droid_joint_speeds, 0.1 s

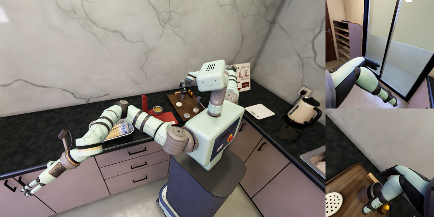R joints 90 83 -99 98 -133 58 -123, 559 -402 146, -1 1 -100, 93 -37 -1, 81, tips 13 -10 103, 18 89 104, 3 89 105. L joints 98 33 87 119 -28 -81 29, 243 708 397, 67 47 -57, 58 -82 0, 81, tips 13 10 103, 18 -89 104, 3 -90 105. Torso joints 264. Base. Camera -205 583 918, 55 -53 -64, -67 -74 5

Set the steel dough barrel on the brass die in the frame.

[-0.16, 0.01, 0.02, -0.32, 0.24, -0.31, -0.24, 0.00, 0.000, 0.000, 0.000, 0.000, 0.000, 0.000, 0.000, 0.000, 0.000, 0.00, 0.00, 0.00, 0.00, 0.00, 0.00, 0.00, 0.00, 0.000, 0.000, 0.000, 0.000, 0.000, 0.000, 0.000, 0.000, 0.000, 0.000, 0.000, 0.000, 0.00]
